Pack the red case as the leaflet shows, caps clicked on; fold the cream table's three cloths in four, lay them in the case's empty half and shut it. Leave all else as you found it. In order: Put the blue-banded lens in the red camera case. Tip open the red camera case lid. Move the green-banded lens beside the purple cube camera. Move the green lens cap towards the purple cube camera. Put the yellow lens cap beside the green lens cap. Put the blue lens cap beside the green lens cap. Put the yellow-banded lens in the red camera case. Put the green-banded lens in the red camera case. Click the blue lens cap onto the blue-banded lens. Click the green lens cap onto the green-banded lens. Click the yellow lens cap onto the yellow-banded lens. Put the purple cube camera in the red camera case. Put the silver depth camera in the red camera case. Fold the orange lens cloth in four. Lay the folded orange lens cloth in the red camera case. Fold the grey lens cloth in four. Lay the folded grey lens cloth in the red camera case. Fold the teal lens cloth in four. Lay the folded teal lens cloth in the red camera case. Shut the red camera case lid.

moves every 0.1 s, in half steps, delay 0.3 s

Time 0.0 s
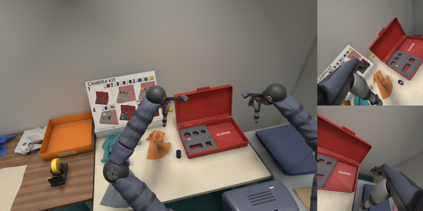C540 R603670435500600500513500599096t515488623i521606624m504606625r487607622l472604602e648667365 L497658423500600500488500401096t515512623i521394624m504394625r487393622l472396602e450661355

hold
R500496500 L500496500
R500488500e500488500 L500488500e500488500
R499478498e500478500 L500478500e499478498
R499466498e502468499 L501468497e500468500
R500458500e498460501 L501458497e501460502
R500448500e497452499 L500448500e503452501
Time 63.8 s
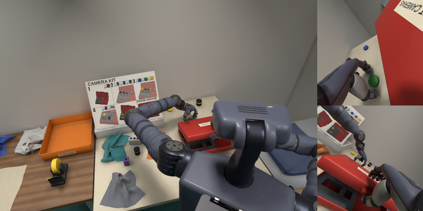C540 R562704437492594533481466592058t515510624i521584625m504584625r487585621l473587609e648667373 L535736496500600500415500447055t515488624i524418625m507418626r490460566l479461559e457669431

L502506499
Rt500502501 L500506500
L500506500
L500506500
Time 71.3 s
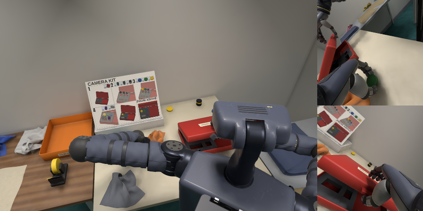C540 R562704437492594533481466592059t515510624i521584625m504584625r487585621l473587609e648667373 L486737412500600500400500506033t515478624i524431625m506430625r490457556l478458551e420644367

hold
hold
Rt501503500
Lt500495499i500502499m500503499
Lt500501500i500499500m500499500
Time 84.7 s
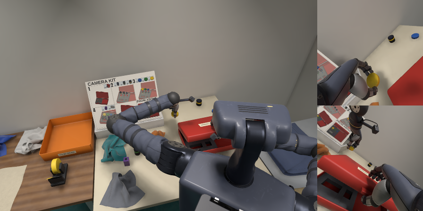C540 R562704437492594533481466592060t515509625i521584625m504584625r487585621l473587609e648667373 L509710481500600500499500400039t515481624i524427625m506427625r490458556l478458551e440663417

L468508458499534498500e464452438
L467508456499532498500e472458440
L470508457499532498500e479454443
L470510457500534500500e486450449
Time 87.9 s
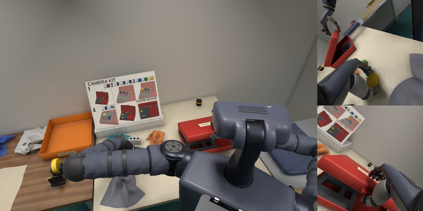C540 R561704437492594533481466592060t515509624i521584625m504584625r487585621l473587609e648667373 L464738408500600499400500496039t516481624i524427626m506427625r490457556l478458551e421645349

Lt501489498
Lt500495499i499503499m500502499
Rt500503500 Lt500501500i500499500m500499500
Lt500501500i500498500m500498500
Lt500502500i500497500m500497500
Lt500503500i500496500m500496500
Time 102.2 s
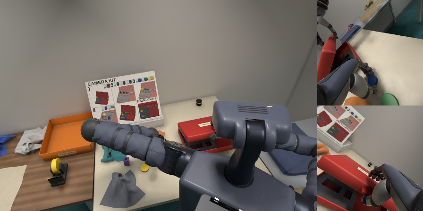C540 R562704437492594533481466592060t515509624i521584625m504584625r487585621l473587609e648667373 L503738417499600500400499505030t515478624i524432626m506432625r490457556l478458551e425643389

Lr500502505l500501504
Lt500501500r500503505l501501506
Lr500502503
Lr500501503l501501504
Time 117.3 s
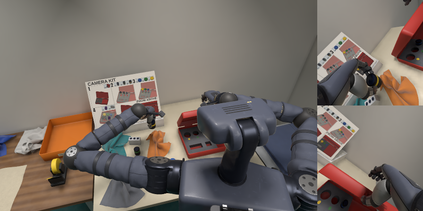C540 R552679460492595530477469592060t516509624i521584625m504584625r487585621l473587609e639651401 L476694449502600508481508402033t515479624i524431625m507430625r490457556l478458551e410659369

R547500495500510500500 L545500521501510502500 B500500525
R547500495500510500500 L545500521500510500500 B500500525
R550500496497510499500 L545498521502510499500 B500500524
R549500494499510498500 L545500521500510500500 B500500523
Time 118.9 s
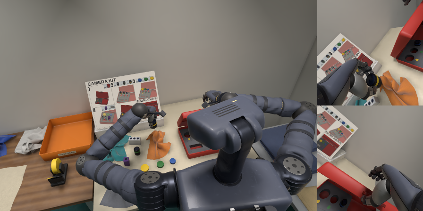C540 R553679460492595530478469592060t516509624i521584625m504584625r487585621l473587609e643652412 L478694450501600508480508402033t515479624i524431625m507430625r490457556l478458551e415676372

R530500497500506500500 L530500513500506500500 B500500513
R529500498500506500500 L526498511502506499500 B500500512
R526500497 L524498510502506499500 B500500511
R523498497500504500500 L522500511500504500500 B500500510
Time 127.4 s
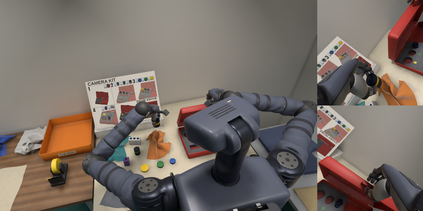C540 R557676461492593535480464591019t516533623i521567625m504568625r487565621l472566609e646653412 L482694452502600508477508403034t515479624i524430626m507430625r490457556l478458551e420678374

hold
Rt499499501i500496500m500495500r500497500l500498500
Ri500495500
Rm500495500
Rt500507498i500496499m500498499
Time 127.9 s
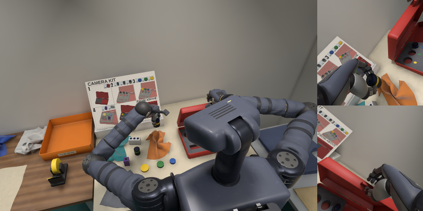C540 R557676461491591540481459589018t516534623i521567625m504567625r487565621l472566609e647654412 L482694452502600508477508403034t515479624i524430626m507430625r490457556l478458551e420678374

Rt501516495i500493497m500496498
Rt500499500i501500500m500499500
Rt500494502i500502501
Rt500496502m500501501r500496500l501495500 Lt501485497m499506498
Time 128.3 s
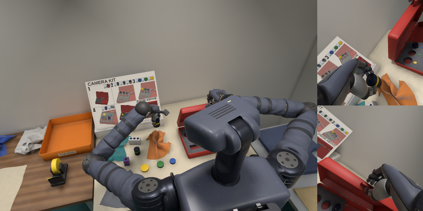C540 R557676461491591540481459589013t515533624i521561625m504562625r487562621l472564609e647654412 L482694452502600508477508403034t515479624i524430626m507430625r490457556l478458551e420678374

Rt500497501r500500501l501500500
Rr500501500
Rr500502500l500502500
R498498508497500499500
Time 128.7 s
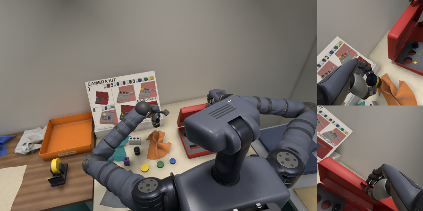C540 R557676461491591540481459589013t515533624i521561625m504561625r487561621l472563609e647654412 L482694452502600508477508403033t515479624i524430626m506430625r490457556l478458551e420678374

R497494515492500498500
R494492523489500497500
R493492529489500497500
R494492531488500499500
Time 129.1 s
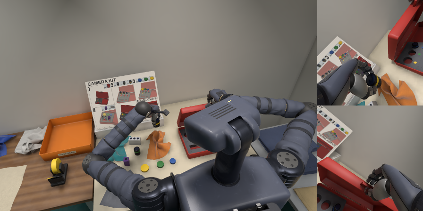C540 R557675462492592538480461590014t515532625i521561625m504561625r487562622l473564609e646653413 L482694452502600508477508403033t515479624i524430626m506430625r490457556l478458551e420678374

R494492531488500499500
R494494531489500497500
R494494531489500497500
R494496531487500498500
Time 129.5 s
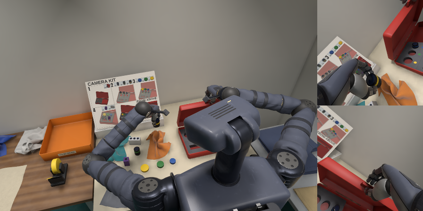C540 R556674467493595531480468593014t515532625i521561625m504561625r487562622l472564609e643652415 L482694452502600508477508403033t515479624i524430626m506430625r490457556l478458551e420678374

R494496531487500498500
R494496531489500497500
R494498531489502497500
R494500531487500498500
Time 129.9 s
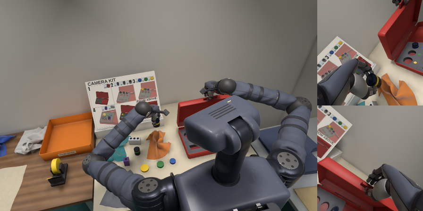C540 R554673474495598521479479595014t515532624i521561625m504561625r487562622l472564609e637650418 L482694452502600508477508403033t515479624i524430626m506430625r490457556l478458551e420678374

R494500531487500498500
R494500531489500497500
R493502529489500497500
R494502531489500497500
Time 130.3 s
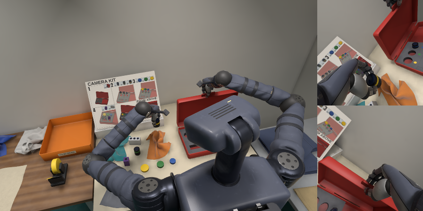C540 R553673480497599513479487597014t515532624i521561625m504561625r487562622l472564609e633649421 L482694452502600508477508403033t515479624i524430626m506430625r490457556l478458551e420678374

R494504531489500497500
R494504531488500499500
R493504529490500498500
R495504521492500498500
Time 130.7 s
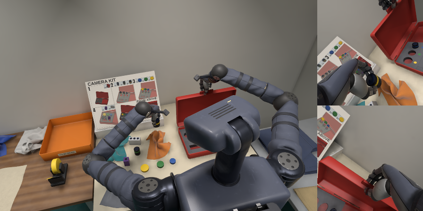C540 R552673487500600503479497598014t515532624i521561625m504562625r487562622l472564609e625647424 L482694452502600508477508403033t515479624i524430626m506430625r490457556l478458551e420678374

R496502514495500498500
R497502511
R498502510
R498502510497500499500 Lt500486497i499508498m501506498
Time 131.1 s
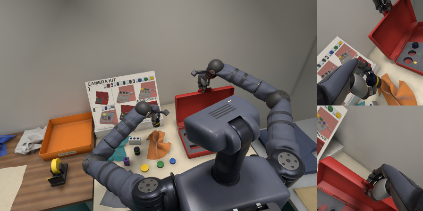C540 R550675493501600495479505598014t515532624i521562625m504562625r487562622l472564609e619646427 L482694452502600508477508403033t515479624i524430626m506430625r490457556l478458551e420678374

R498502510495502498500
R498502510495500498500
R498502510496500500500
R498502508497500499500
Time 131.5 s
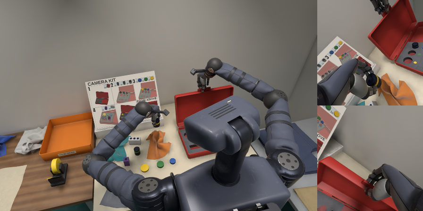C540 R550675495502600493479507597014t515532624i521562625m504562625r487562622l472564609e616646427 L482694452502600508477508403033t514479624i524430626m506430625r490457556l478458551e420678374

R498502505497500499500
R498502505497500499500
R498502505497500499500 Lt503486497
hold
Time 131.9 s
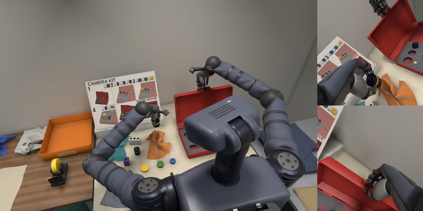C540 R549676497502599490479510597014t515532624i521562625m504562625r487562622l472564609e614646428 L482694452502600508477508403033t513479624i524431625m507430625r490457556l478458551e420678374

hold
R502498499
hold
hold
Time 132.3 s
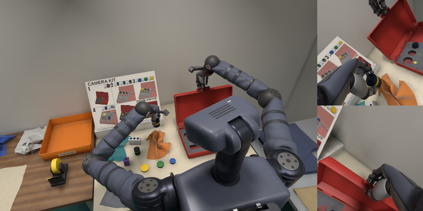C540 R549676498503599488479512597014t515532624i521562625m504562625r487562622l472564609e612646428 L482694452502600508477508403033t514479624i524431625m507430625r490457556l478458551e420678374

R502498499
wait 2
R500496500t500499500i500501500m500501500r500501500l500501500
R498478505t500498500i500502500m500502500r500502500l500503500
R500456509t500496500i500504500m500504500r500504500l500504500
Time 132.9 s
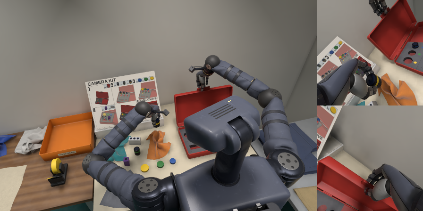C540 R549676498503599488479512597014t515532624i521562625m504562625r487562622l472564609e612646428 L482694452502600508477508403033t515479624i524430625m507430625r490457556l478458551e420678374

R516442505t500495500i500505500m500505500r500505500l500505500
R536440499503500501500
R563462487t500497500i500503500m500503500r500503500l500503500
R580484475505500502500t500497500i500503500m500503500r500503500l500503500
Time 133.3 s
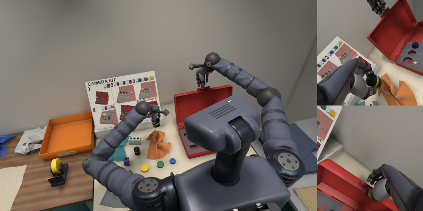C540 R550671499503599488479512597018t515530624i521564625m504564625r487564622l472566609e611643428 L482694452502600508477508403033t515479624i524430625m507430625r490457556l478458551e420678374

R588496469
R587498467503500501500t500497500i500503500m500503500r500503500l500503500 L504500500
R584498466503500501500 L514508501500496500500
R584496466504500500500t500497500i500502500m500502500r500502500l500502500 L527518504500494500500
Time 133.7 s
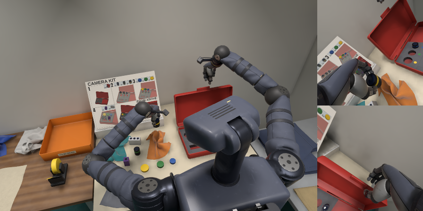C540 R561663496502600491479509597027t515526624i521568625m504568625r487569622l472571609e620641425 L482694452502600508477508403033t515479624i524430625m507430625r490457556l478458551e420678374

R585496468505500502500t500498500 L544526506500492500500
R586498470t500498500i500502500m500502500r500502500l500502500 L554530507500490500500
R586498470503500501500 L558534507500490500500
R585496468504500500500t500498500i500502500m500502500r500502500l500503500 L558534507501488502500
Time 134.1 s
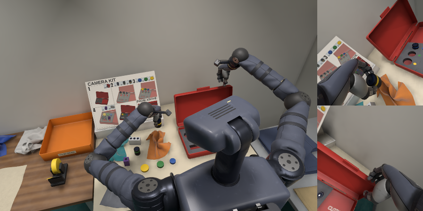C540 R582662489501600495479505598034t515522624i521571625m504571625r487572622l472574609e642645414 L486697452502600508480508402033t515479624i524430625m507430625r490457556l478458551e423680377

R583500464504500500500 L557534508503488501500
R582506463503500501500t500496500i500503500m500503500r500503500l500503500 L558532507502490499500
R578516460503504501500 L558532507500490500500
R572528457501506502500t500496500i500503500m500503500r500503500l500503500 L559528509500490500500t503485497
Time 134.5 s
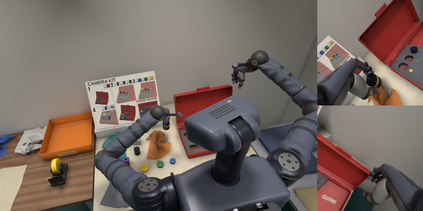C540 R600662482501600499479502598037t515521624i521573625m504573625r487574622l472576609e655648403 L499704454501600508488508401033t515479624i524430625m507430625r490457556l478458551e433685384

R568536454500508500500i500502500m500502500r500503500 L560526511
R565540452500508500500t501497500i500503500m500503500r500503500l500503500 L561522513e548506526
R563542453500508500500i500503500m500503500r500503500l500503500 L561520513e548502526
R562542451497510499500t500497500i500503500m500503500r500503500l500503500 L559522513
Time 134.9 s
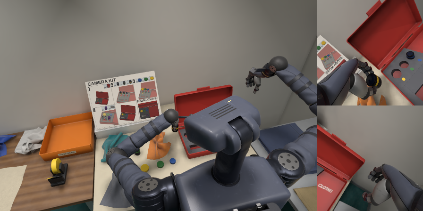C540 R617666473500600500482500598044t514517624i521577625m504577625r487577622l472579609e666652388 L511711456500600508495508400033t515479624i524430625m507430625r490457556l478458551e444689390

R562542451497510499500t500497500i500503500m500503500r500503500l500503500 L546536509
R563542453500508500500t500496500i500503500m500503500r500503500l500503500 L530550505
R563542453500508500500i500503500m500503500r500503500l500503500 L513544502
R559540453500508500500t500497500i500503500m500503500r500503500l501502500 L503530501
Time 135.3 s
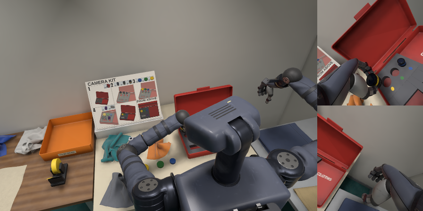C540 R631675463500600500489500599051t515514624i521580625m504580626r487581622l472583609e673654371 L524716459500600508495508400033t516479624i524430625m507430625r490457556l478458551e454690394

R545532462500506500500 L499514498
R532520476500504500500 L499506498
R515510490
hold
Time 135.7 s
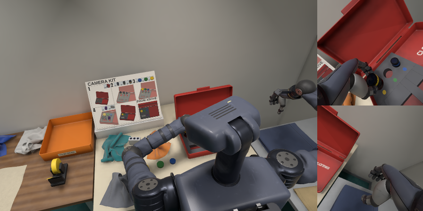C540 R644684453500600500495500600058t515510624i521584625m504584625r487584622l472586609e676655355 L527724459500600508495508400033t516479624i524430625m507430625r490457556l478458551e455694393

hold
hold
hold
hold
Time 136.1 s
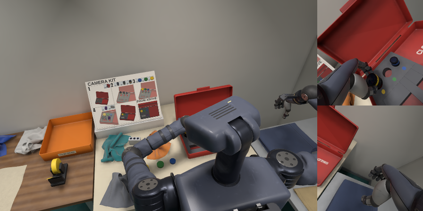C540 R647686451500600500496500600059t515510624i521584625m504584625r487585622l473586609e676654353 L527725459500600509495509400033t516479624i524430625m507430625r490457556l478458551e455694393

hold
Lt501485497
R499500498
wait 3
L500502500
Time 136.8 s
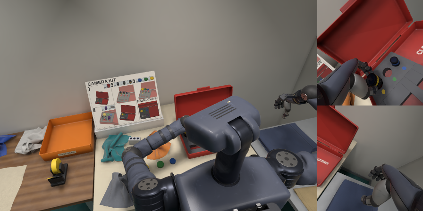C540 R646686451500600500496500600059t515510624i521584625m504584625r487585622l473586609e676654353 L527725459500600509495509400033t515479624i524430625m507430625r490457556l478458551e455694393

L500506500
L500508500
L500508500
L500510500
L500510500
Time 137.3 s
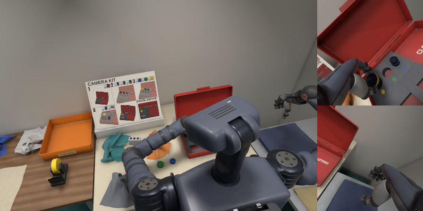C540 R647686450500600500496500600059t515510624i521584625m504584625r487585622l473586609e676654353 L527726459500600509495509400033t515479624i524430625m507430625r490457556l478458551e455695393

L499510498
L499510498
L500510500
L500508500
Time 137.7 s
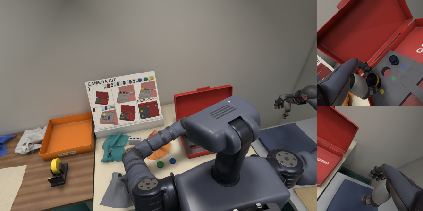C540 R647686450500600500496500600059t515510624i521584625m504584625r487585622l473586609e676654353 L527728460500600509495509400033t515479624i524430625m507430625r490457556l478458551e455695392

L500508500
L500508500
L500510500
R498500501 L500510500
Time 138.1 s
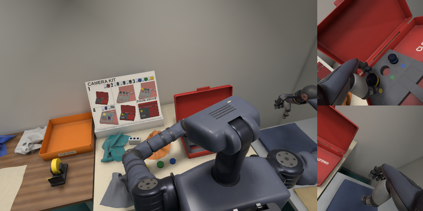C540 R647686450500600500496500600059t515510624i521584625m504584625r487585622l473586609e676654353 L527730459500600509495509400033t515479624i524430625m507430625r490457556l478458551e455696392

hold
L500500500
hold
hold
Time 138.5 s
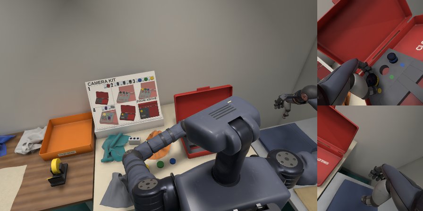C540 R646686450500600500496500600059t515510624i521584625m504584625r487585622l473586609e676654353 L527731460500600509495509401033t515479624i524430625m507430625r490457556l478458551e455697391

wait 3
Lt501486497m499505499
Lt501493499i499504500m500503500
Lt500501500i500499500m501500500
Lt500502500i500499500m501499500
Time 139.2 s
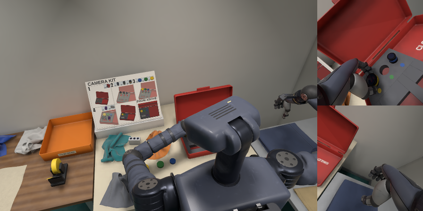C540 R646686451500600500496500600059t515510624i521584625m504584625r487585622l473586609e676654353 L527731460500600509495509400033t515479624i524430625m507430625r490457556l478458551e455697391

Lt500503500i500497499m500497499
Lt500504500i500496500m500496500
Lt500505500i500494500m499494500r500502502l500501502
Lt500505500r500503504l500501503
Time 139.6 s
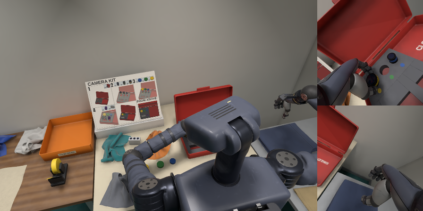C540 R646686451500600500496500600059t515510624i521584625m504584625r487585622l473586609e676654353 L527731460500600509495509400037t515480624i524429626m507429626r490457556l478458551e455697391

Lt500505500i499498500m499498500r500502506l501503504
Ll501501505
Lr500500503
Lr500500502l500500503
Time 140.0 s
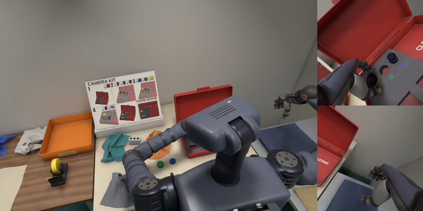C540 R646686451500600500496500600059t515510624i521584625m504584625r487585622l473586609e676654353 L527731460500600509495509400045t515484624i524423626m506423625r490459558l478459552e455697391

Lr500500502
Lt501501501r500500502l500500502
Lr500500502
Lt501502501i500499500m500499500r500500502
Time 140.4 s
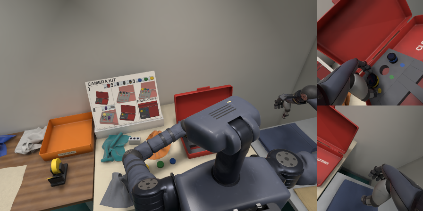C540 R646686451500600500496500600059t515510624i521584625m504584625r487585622l473586609e676654353 L527731460500600509495509400048t515486624i524423626m506423625r490460564l478461559e455697391

L499488498
L498466496
L490444494t500500499i500498500m500498500
L476434485498500501500
L454442477496500500500
L433462472493500499500
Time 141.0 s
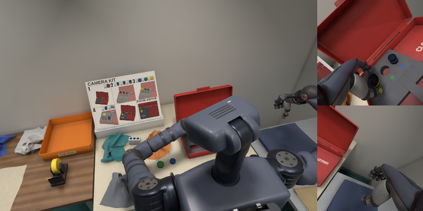C540 R646686451500600500496500600059t515510624i521584625m504584625r487585622l473586609e676654353 L527726459500600509495509400050t516487625i524422626m506422625r490460566l478460559e455695392

L422478469493500499500e435484471
L419482468494500501500i500499500
L419482468492500502500
L419486468491500500500
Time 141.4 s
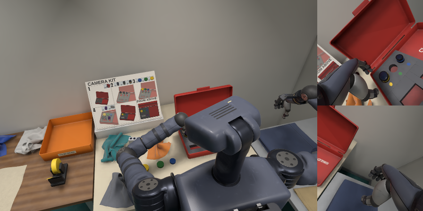C540 R647686451500600500496500600059t515510624i521584625m504584625r487585622l473586609e676654353 L518716455500600506495506400051t516487624i524420626m506420625r490460566l478460559e447692391

L418494469
L416502470
L415506473
L416508475e441484432
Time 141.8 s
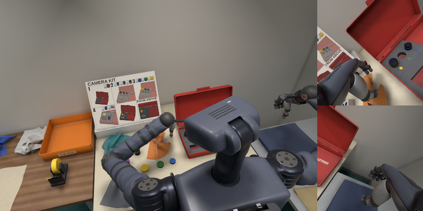C540 R646686451500600500496500600059t515510624i521584625m504584625r487585622l473586609e676654353 L498712447500600501495501400052t516487624i524420626m506420625r490460566l478460559e430689379

L416510475
L415510473
L415510473
L416510475
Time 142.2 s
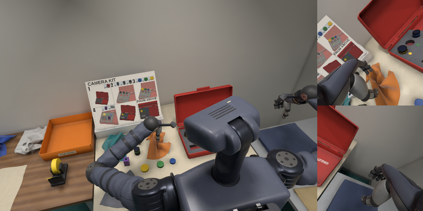C540 R646686451500600500496500600059t515510624i521584625m504584625r487585622l473586609e676654353 L480714441500600500495500400052t516487624i524420626m506420625r490460566l478460559e417686364

L418512474
L419516476
L440524482
L473530492
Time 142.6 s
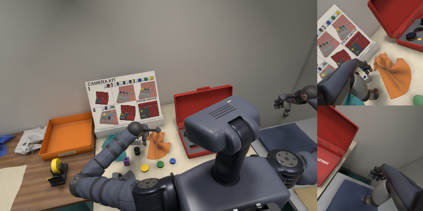C540 R646686451500600500496500600059t515510624i521584625m504584625r487585622l473586609e676654353 L462716435500600500495500400052t516487624i524420626m506420625r490460566l478460559e408682348

L495526498
L500514500
hold
hold
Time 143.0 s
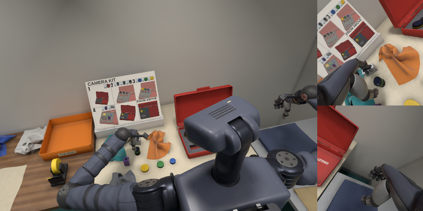C540 R646686450500600500496500600059t515510624i521584625m504584625r487585622l473586609e676654353 L452720432500600500495500400052t516487624i524420626m506420625r490460566l478460559e406680341

L500500500
L499506503
L500516504t500499500m500501500
L500524504i500501500
